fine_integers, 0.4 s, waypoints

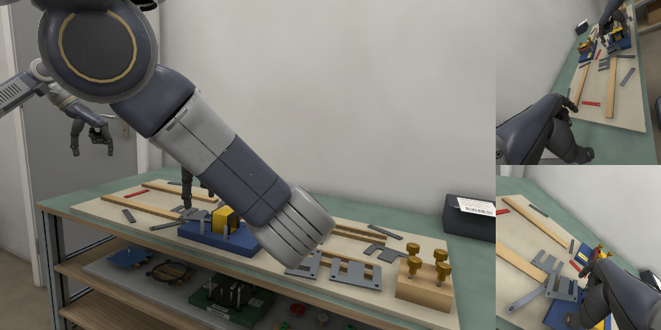R 399 -102 88, 1 0 -100, 100 1 1, 49, tips 15 3 124, 15 90 125, 6 44 74, -10 40 66, -21 40 59. L 427 288 137, 0 0 -100, -65 76 0, 49, tips 15 -3 124, 15 -91 125, 6 -43 74, -10 -40 66, -21 -39 60. Base. Camera -162 -511 329, 86 45 -23, 47 -88 4
39926,-10205,8771,22110,22247,35,4869,1477,321,12398,1479,9028,12527,626,4351,7397,-1008,4011,6592,-2138,3954,5927,42680,28844,13671,10793,-29501,39,4889,1518,-318,12435,1526,-9081,12540,646,-4334,7408,-972,-4022,6635,-2135,-3868,5973,0,0,0

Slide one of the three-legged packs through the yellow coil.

40021,-10382,8971,21935,22432,65,4389,1477,821,12398,1479,8629,12527,627,4353,7408,-1017,4109,6536,-2107,3958,5930,42690,28848,13678,10869,-29456,79,4921,1506,-279,12499,1523,-9064,12541,648,-4335,7418,-981,-4045,6469,-2114,-3861,5972,-53,-45,0
